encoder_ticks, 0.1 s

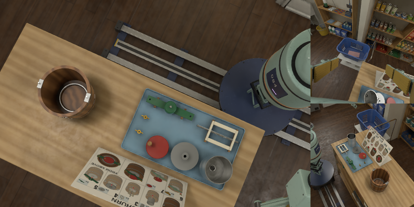R joints -39 1 137 65 8 99, 482 420 497, 40 50 -77, 83 -56 7, 176. Torso joints 215. Base. Camera 738 71 1506, -6 -13 -99, -93 37 1
1608,2055,3604,2787,2145,3177,176,215,0,0,2048

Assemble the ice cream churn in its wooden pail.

1626,2063,3609,2789,2156,3135,140,215,0,0,2048
